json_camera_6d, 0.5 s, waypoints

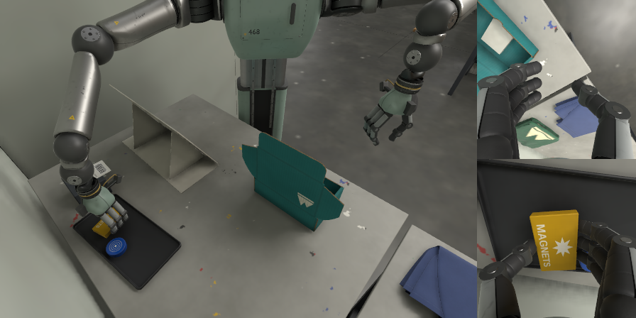R -408 193 862, 2 70 71, 90 30 -32, 50, tips 0 -34 145, 23 33 146, 0 33 146, -23 33 147. L 423 -68 795, -5 76 65, 100 1 7, 40, tips 0 30 145, 23 -28 146, 0 -28 146, -23 -28 146. Base. Camera 1583, -3 -70 -71
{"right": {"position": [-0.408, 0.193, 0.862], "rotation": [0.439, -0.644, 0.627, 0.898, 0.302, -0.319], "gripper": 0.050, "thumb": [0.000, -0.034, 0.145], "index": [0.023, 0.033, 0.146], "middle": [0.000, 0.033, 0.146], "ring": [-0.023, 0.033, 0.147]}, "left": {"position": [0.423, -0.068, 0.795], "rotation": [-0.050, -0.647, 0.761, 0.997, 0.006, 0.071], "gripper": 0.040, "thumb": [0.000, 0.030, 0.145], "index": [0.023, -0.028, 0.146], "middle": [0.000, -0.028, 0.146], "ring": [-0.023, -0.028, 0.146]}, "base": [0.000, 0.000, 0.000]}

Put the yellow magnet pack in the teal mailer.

{"right": {"position": [-0.369, 0.120, 0.797], "rotation": [0.485, -0.633, 0.603, 0.875, 0.340, -0.345], "gripper": 0.035, "thumb": [0.000, -0.020, 0.141], "index": [0.023, 0.026, 0.145], "middle": [0.000, 0.025, 0.145], "ring": [-0.023, 0.024, 0.145]}, "left": {"position": [0.423, -0.068, 0.795], "rotation": [-0.050, -0.646, 0.762, 0.997, 0.007, 0.072], "gripper": 0.040, "thumb": [0.000, 0.030, 0.144], "index": [0.023, -0.028, 0.146], "middle": [0.000, -0.028, 0.146], "ring": [-0.023, -0.028, 0.146]}, "base": [0.000, 0.000, 0.000]}
